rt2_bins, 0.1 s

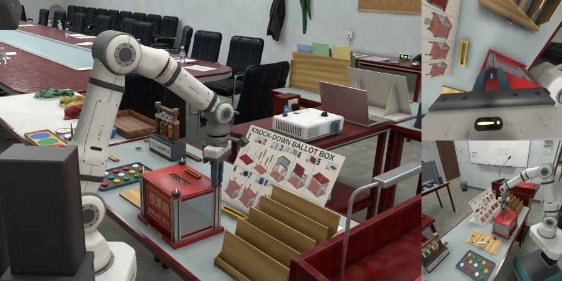R 331 -351 181, 0 0 -100, -92 40 0, 24. Base. Camera -964 -350 755, 95 1 -32, 2 -100 2

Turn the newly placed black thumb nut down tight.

0 128 128 128 128 128 85 255 128 128 128
